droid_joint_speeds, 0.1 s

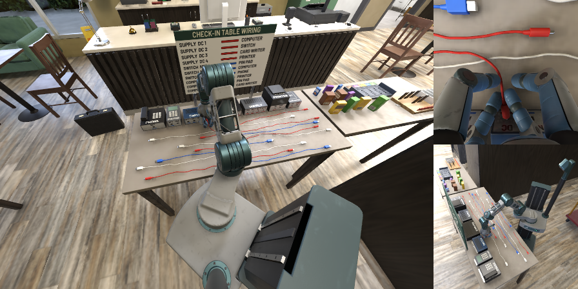R joints 74 -37 38 93 -1 55 -40, 427 -404 33, -7 7 -100, 100 6 -7, 14, tips 0 -25 158, 25 0 158, 0 9 157, -18 0 158. Torso joints 578. Base. Head -54 54. Camera -17 104 720, 35 -48 -81, -81 -59 0

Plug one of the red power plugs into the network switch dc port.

[0.13, -0.26, -0.23, 0.43, 0.14, -0.64, 0.03, 0.92, 0.000, 0.000, 0.000, 0.000, 0.000, 0.000, 0.000, 0.000, 0.000, 0.000, 0.000, 0.000, 0.000, 0.000, 0.000, 0.00, 0.00, 0.00]
